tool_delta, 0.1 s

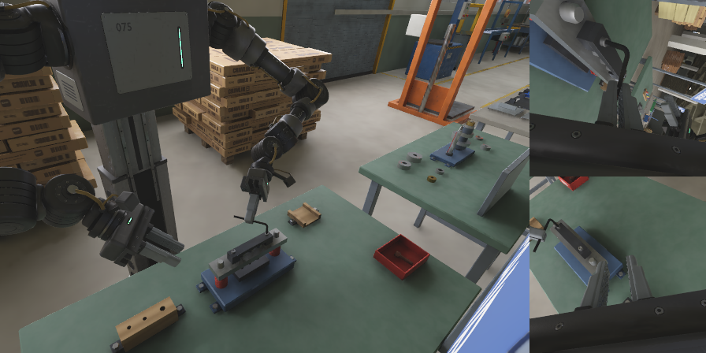R -148 453 392, 79 61 3, 4 0 -100, 24. L -8 515 574, -19 49 -85, -16 -87 -47, 4. Base. Camera 670, 3 55 83, 100 -6 0

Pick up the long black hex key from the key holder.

R500500500 L503496494500490506496 B500500500
